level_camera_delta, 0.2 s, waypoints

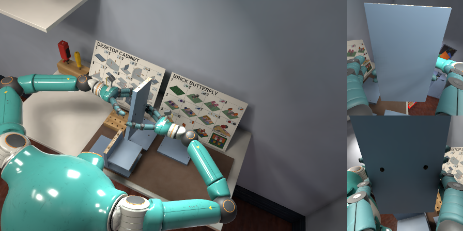R -21 941 669, -91 0 41, 39 34 86, 126, tips 0 -78 144, 12 75 146, -12 75 145. L -40 898 694, 91 -3 -40, -39 -33 -86, 126, tips 0 89 136, 12 -88 138, -12 -88 138. Base. Camera 1284, 11 80 58, 99 -13 0

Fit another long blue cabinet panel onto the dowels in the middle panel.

R500500500500500500494t500546508i500467507m500464507 L513503495500500500500t500499502i500504503m500505503 B500500500
